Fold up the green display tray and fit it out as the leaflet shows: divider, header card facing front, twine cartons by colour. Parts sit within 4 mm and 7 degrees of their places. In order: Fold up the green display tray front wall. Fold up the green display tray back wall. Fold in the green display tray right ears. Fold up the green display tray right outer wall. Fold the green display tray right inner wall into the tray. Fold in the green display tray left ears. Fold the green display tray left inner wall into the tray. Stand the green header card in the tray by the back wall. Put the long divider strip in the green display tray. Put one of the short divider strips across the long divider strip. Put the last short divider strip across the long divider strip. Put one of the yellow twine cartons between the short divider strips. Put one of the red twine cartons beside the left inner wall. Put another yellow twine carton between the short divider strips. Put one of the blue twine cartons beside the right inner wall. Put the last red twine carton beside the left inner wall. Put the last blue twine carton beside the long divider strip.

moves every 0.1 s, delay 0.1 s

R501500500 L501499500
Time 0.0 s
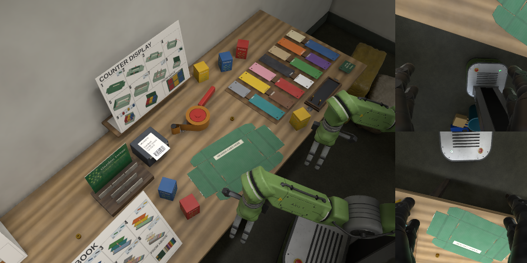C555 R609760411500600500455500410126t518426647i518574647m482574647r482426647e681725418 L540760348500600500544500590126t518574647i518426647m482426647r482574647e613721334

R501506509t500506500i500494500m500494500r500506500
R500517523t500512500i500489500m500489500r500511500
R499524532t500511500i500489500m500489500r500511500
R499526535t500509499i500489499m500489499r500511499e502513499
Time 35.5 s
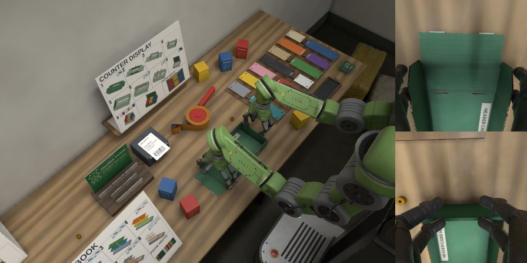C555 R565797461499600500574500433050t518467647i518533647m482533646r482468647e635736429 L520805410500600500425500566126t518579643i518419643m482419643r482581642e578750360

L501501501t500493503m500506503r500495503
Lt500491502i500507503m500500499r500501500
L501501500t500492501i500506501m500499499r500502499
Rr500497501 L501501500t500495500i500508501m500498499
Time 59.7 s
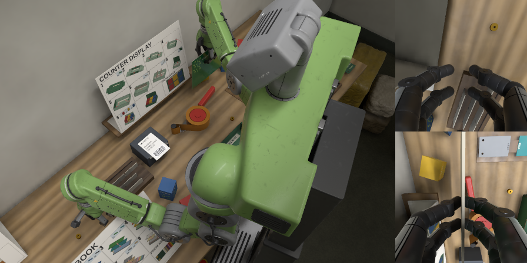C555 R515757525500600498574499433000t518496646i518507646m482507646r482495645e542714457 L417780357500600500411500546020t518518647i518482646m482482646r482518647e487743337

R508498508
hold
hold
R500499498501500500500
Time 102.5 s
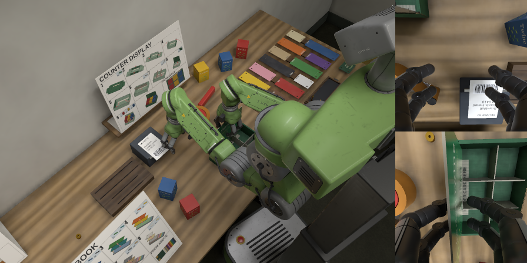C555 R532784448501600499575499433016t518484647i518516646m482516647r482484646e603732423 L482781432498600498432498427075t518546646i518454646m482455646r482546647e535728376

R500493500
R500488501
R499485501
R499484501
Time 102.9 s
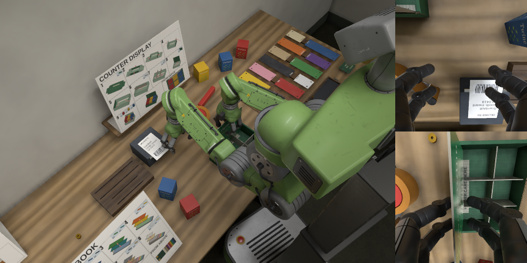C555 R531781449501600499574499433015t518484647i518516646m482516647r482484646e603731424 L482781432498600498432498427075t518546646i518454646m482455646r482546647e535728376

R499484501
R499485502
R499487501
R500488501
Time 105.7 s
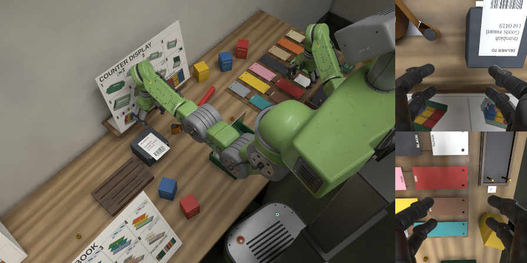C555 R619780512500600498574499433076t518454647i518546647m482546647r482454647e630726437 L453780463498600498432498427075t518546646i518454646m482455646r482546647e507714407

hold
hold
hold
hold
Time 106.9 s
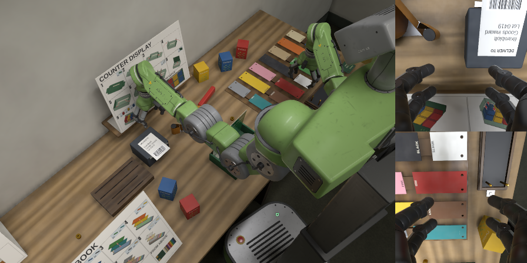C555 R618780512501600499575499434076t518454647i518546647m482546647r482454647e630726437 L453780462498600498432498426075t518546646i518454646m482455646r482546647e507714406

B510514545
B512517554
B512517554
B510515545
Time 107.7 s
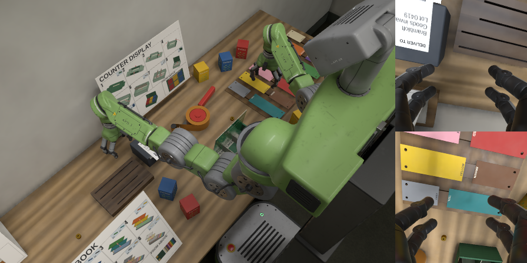C555 R576780511501600499587499451076t518454647i518546647m482546647r482454647e603726440 L425780427499600498450498414075t518546646i518454646m482455646r482546647e490714384

B510508543
B513511556
B516514565
B517515572
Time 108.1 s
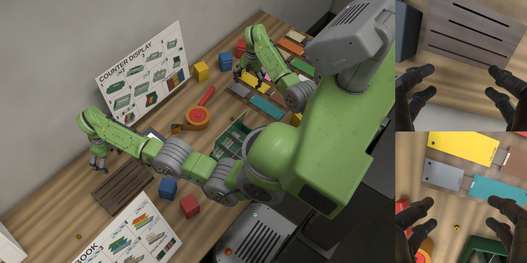C555 R553781510501600499593499462076t518454647i518546647m482546647r482454647e591726442 L414780407499600497461497408075t518546646i518454646m482455646r482546647e484714375

B517516574
B516515572
B515513567
B513511559
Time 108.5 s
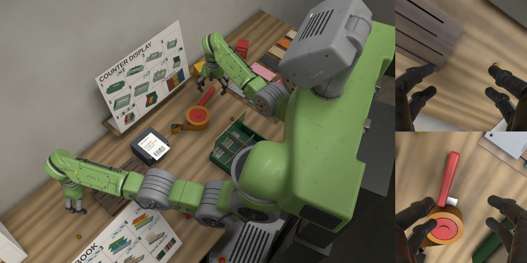C555 R514780497501600499598499483076t518454647i518546647m482546647r482454647e566726440 L400780368500600498481498402075t518546646i518454646m482455646r482546647e476714351

B511509548
B508507534
B504504518
hold
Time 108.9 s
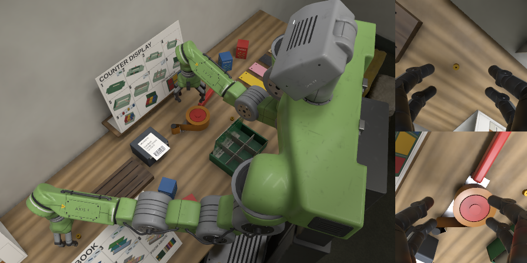C555 R492780487502600500600498495076t518454647i518546647m482546647r482454647e550726436 L396781344500600498494498400075t518546646i518454646m482455646r482546647e473714335

hold
hold
hold
hold
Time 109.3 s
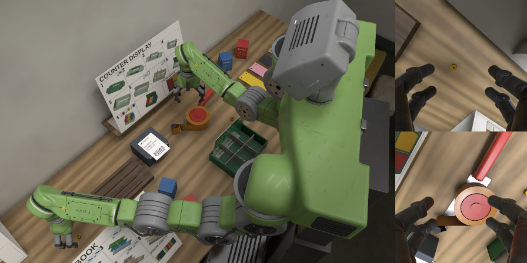C555 R493780487501600499600499496076t518454647i518546647m482546647r482454647e549726436 L397780344500600498494498400075t518546646i518454646m482455646r482546647e473714334

hold
hold
hold
hold
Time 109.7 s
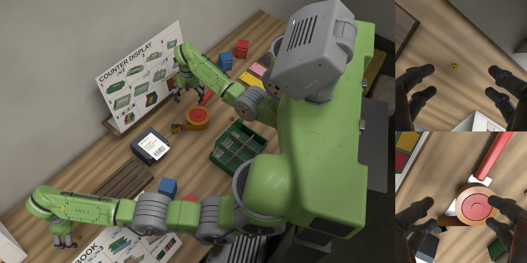C555 R492780487501600499600499496076t518454647i518546647m482546647r482454647e549726436 L396781343500600498494498400075t518546646i518454646m482455646r482546647e473714334

hold
R512500518501512501500
R522501536501524501500
R527502545501529501500
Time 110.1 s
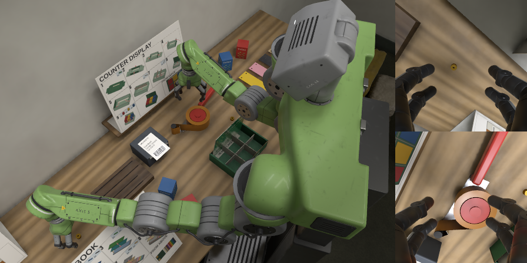C555 R497781494500600500598500479076t518454647i518546647m482546647r482454647e549727438 L396780343500600498494498400075t518546646i518454646m482455646r482546647e473714334

R527502545502529501500
R527501545502530501500
R526501545501530501500
R523501546501529501500
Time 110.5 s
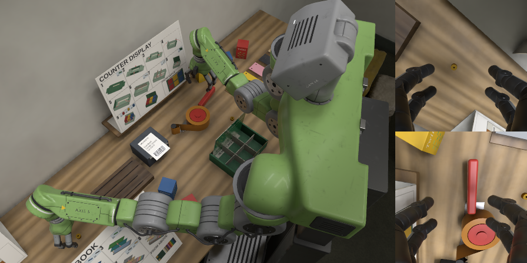C555 R506782511499600501583501444076t518454647i518546647m482546647r482454647e549728445 L396780343500600498494498400075t518546646i518454646m482455646r482546647e473714334

R517502548501528500500
R507502549500527500500
R498502550500523500500
R487502549500514500500
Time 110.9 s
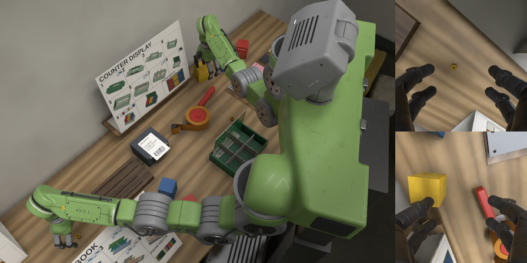C555 R512783532499600500554500416076t518454647i518546647m482546647r482454647e547726460 L396780343500600498494498400075t518546646i518454646m482455646r482546647e473714334

R481502543
R485499526
hold
R499498498
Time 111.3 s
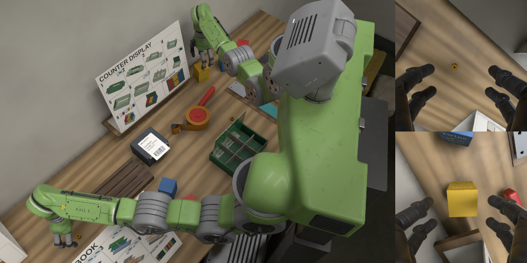C555 R506784547500600499547499412076t518454647i518546647m482546647r482454647e540717477 L396780344500600497494497400075t518546646i518454646m482455646r482546647e473714334

R501498497501500500500
hold
hold
hold
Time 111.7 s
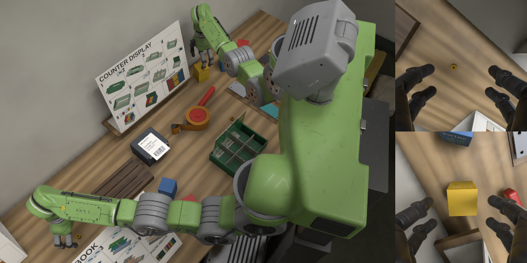C555 R506784546500600500547500412076t518454647i518546647m482546647r482454647e540718477 L396780343500600498494498400075t518546646i518454646m482455646r482546647e473714334

hold
R500499498
hold
hold
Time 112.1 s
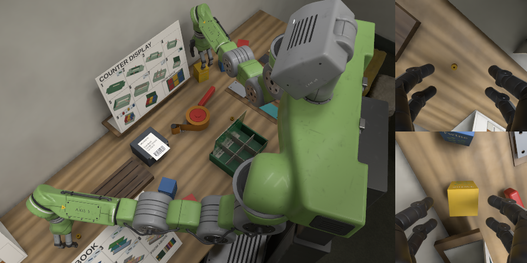C555 R506784546500600500547500412076t518454647i518546647m482546647r482454647e540718477 L396780344500600498494498400075t518546646i518454646m482455646r482546647e473714334

hold
hold
R501512497500499500500t500502500i500497500m500498500r500503500 Lt500497500i500503500m500503500r500497500
R501524495t500501500 Lt500491500i500509500m500509500r500492500
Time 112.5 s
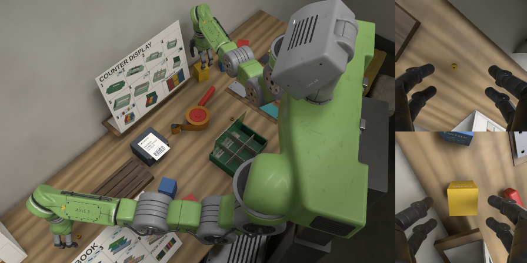C555 R506784546500600500547500412076t518454647i518546647m482546647r482454647e540718477 L396780344500600498494498400075t518546646i518454646m482455646r482546647e473714334

R501527495500499500500t500506499i500490499m500491499r500510499 Lt500488500i500512500m500513500r500488500
R501521498t500503500i500498500m500497500r500502500 Lt500488500i500512500m500512500r500488500
R501512498t500506499i500492499m500492499r500508499 Lt500488500i500512500m500512500r500488500
Rt500499500i500503500m500502500r500497500 Lt500488500i500512500m500512500r500488500
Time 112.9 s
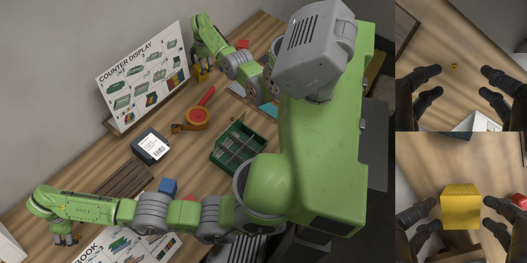C555 R506795545500600499548499412065t518458647i518540646m482540647r482460646e539721477 L396780344500600498494498400051t518533646i518466646m482467646r482534647e473714334

Rt500499500 Lt500488500i500512500m500512500r500488500
Rt500503500i500497500m500497500r500503500 Lt500496500i500505500m500504500r500495500
Rt500510500i500491500m500490500r500509500 Lt500496499i500507498m500506499r500493498
Rt500512500i500489500m500488500r500511500 Lt500498500i500502500m500501500r500498500
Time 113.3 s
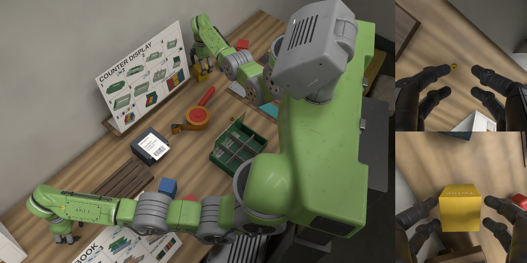C555 R506795545500600500548500412063t518460646i518539646m482539646r482461646e540722476 L396780344500600498494498400028t518522646i518477646m482477646r482523647e473714334

Rt500503500i500496500m500496500r500504500 Lt500496500i500504500m500504500r500495500
Rt500506498i500490498m500490498r500510498 Lt500498500i500502500m500503500r500497500
Rt500511497i500482496m500482496r500518496 Lt500493498i500511497m500512497r500488497
Rt500514497i500479495m500479495r500521495 Lt500501500i500499500m500499500r500499500
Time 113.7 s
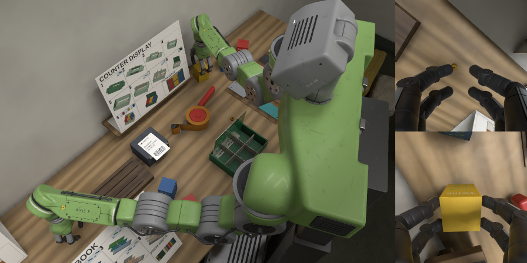C555 R506795545500600500548500412052t518466646i518534646m482534646r482466646e540722476 L396780344500600498494498400021t518518646i518481646m482481646r482518646e473714334

Lt500496499i500506499m500505499r500494499
Lt500503501i500496502m500496502r500505502
Lt500501501
Lr500504501
hold
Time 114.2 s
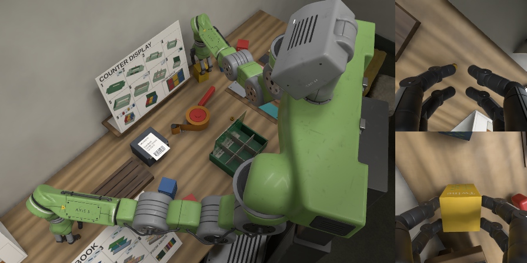C555 R506795545500600500548500412050t518467646i518533646m482533646r482467646e540722476 L396780344500600498494498400019t518518646i518483646m482483646r482517647e473714334

R501495499
R501477499
R501459497
R503450491
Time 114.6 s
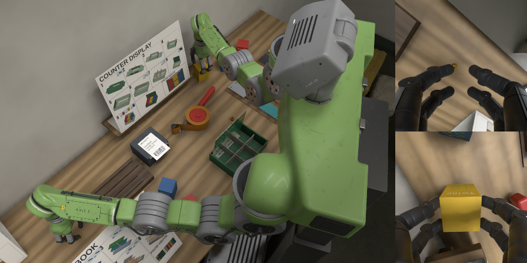C555 R506792545500600500548500412050t518467646i518533646m482533646r482467646e540721476 L396780344500600497494497400020t518518647i518482647m482482647r482518647e473714334

R506453482
R510464470
R513476459
R515487452
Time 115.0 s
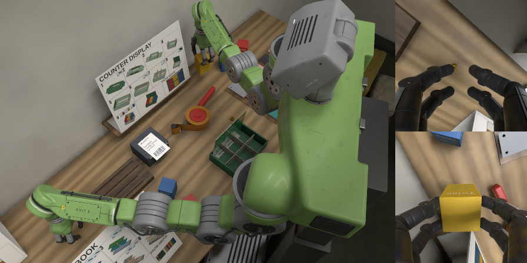C555 R508774539500600501548501412050t518467646i518533646m482533646r482467646e543719469 L396780344500600498494497400020t518518647i518482647m482482647r482518647e473714334

R515494453
R510498469e510501476 Le498500500
R504499488
hold
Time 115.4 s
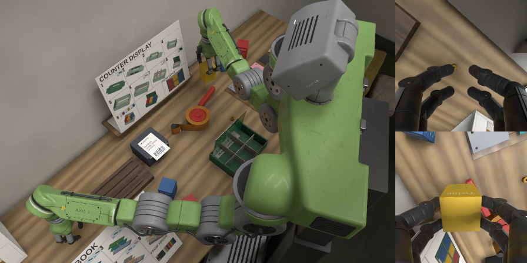C555 R513770522500600501548501412050t518467646i518533646m482533646r482467646e549722454 L396780343500600498494498400020t518518647i518482647m482482647r482518647e473714334

hold
hold
hold
R502499498
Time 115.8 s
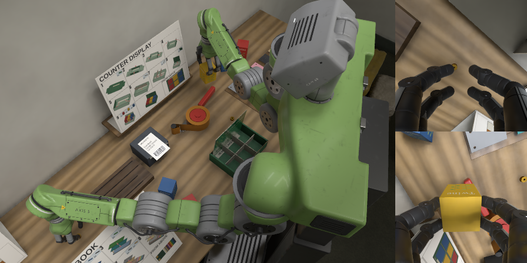C555 R513770522500600500548500412050t518467646i518533646m482533646r482467646e549722455 L396780344500600497494497400020t518518647i518482647m482482647r482518647e473714334

R503499497 L501499497
R502499498 L501499498
hold
hold
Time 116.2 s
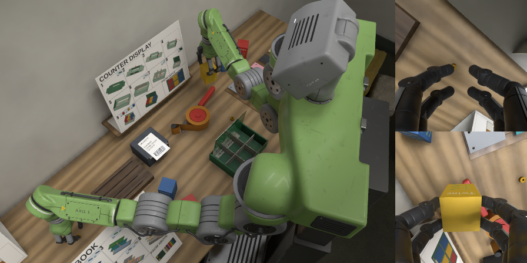C555 R514770522500600500548500412050t518467646i518533646m482533646r482467646e549722454 L396780343500600498494498400020t518518647i518482647m482482647r482518647e473714334

B497498497
B488493488
B475486475
B462480463
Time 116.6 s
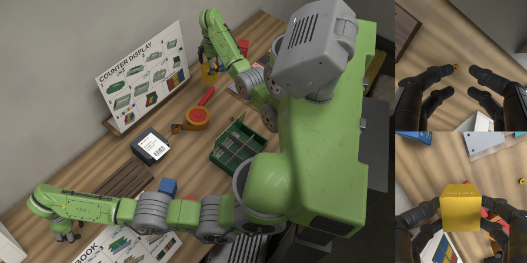C555 R517770523501600500547500412050t518467646i518533646m482533646r482467646e552722455 L397781346500600498493498400020t518518647i518482647m482482647r482518647e475714336

B453475453
B447472448
R503499500500500501500 B446471447
B449473450
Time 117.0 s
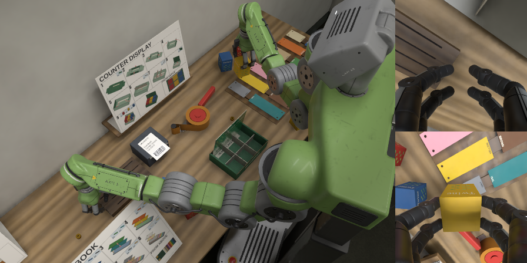C555 R559770532500600500535500406050t518467646i518533646m482533646r482467646e585722460 L418780372499600498480498402020t518518647i518482647m482482647r482518647e493715351

B456477456
B466482465
B479488477
R497499499 B491494489
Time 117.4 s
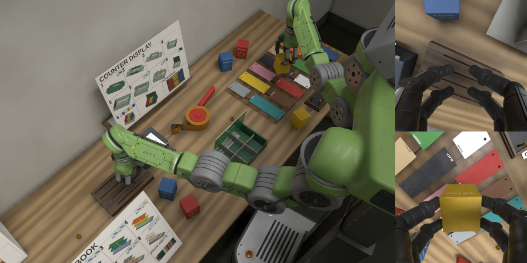C555 R602770535499600500523500403050t518467646i518533646m482533646r482467646e617722461 L442780395499600498467497405020t518518647i518482647m482482647r482518647e512714365

B494490489
B490479477
B482465461
B477456451
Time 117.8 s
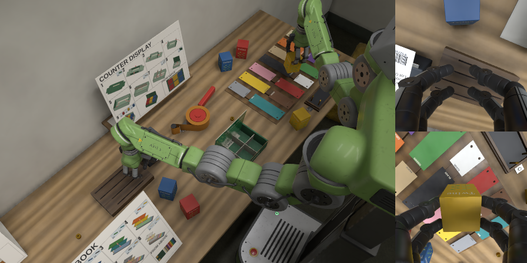C555 R613770537501600501518500402050t518467646i518533646m482533646r482467646e628722463 L446782404500600498463498407020t518518647i518482647m482482647r482518647e518714373

B474452448
B475455450
B480463459
B488476473
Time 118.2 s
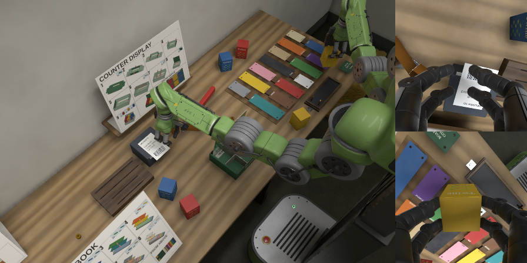C555 R662771547499600500504500400050t518467646i518533646m482533646r482467646e661722469 L476779440498600498450497414020t518518647i518482647m482482647r482518647e540714396

B495491489
hold
hold
hold
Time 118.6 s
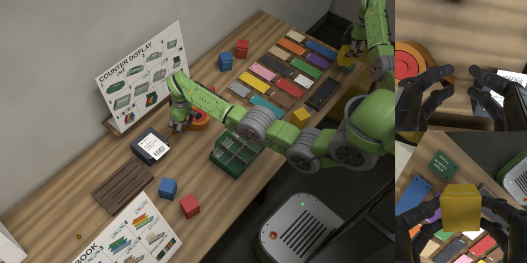C555 R674770546500600500499500400050t518467646i518533646m482533646r482467646e672722470 L484780449499600498446497416020t518518647i518482647m482482647r482518647e546714403

hold
hold
hold
hold
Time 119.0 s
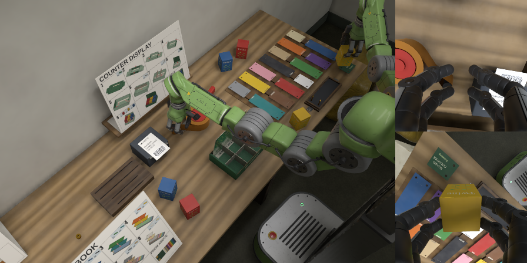C555 R674770547500600500499500400050t518467646i518533646m482533646r482467646e672722470 L484780449498600498446498416020t518518647i518482647m482482647r482518647e547714403

hold
hold
L502499499500502500500
L517494500500514500500
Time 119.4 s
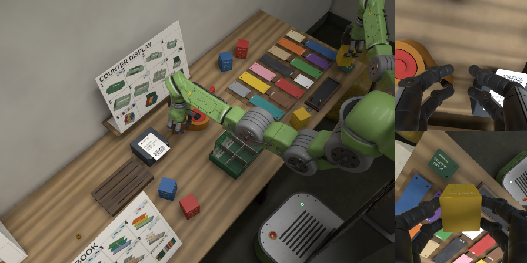C555 R674770547500600500499500400050t518467646i518533646m482533646r482467646e672722470 L484780449499600498446498416020t518518647i518482647m482482647r482518647e546714403

L531490502500526499500
L538487503500533499500
L537486502500534499500
L535485502500534498500
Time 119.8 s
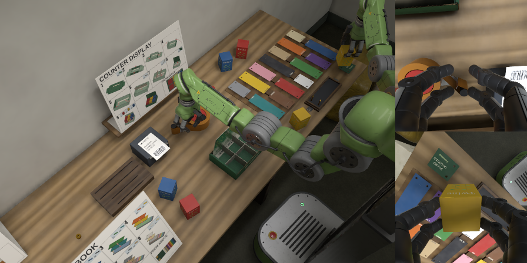C555 R674770547500600500499500400050t518467646i518533646m482533646r482467646e672722470 L494777450498600498423498437020t518518647i518482647m482482647r482518647e554718401

L534484502500534498500
L533482502500534498500
L534482502499534498500
L535482500499535499500
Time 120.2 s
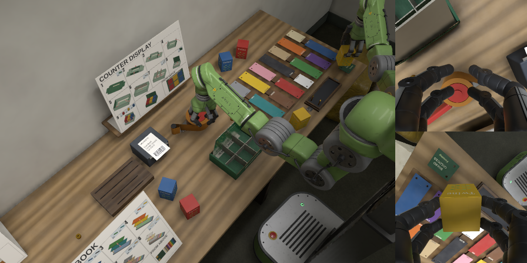C555 R674770547500600500499500400050t518467646i518533646m482533646r482467646e672722471 L508770451499600499402499481020t518518647i518482647m482482647r482518647e564720398

L535484497500535499500
L536489492500534498500
L536495488500534498500
Re500501501 L534501484500534499500e522504481
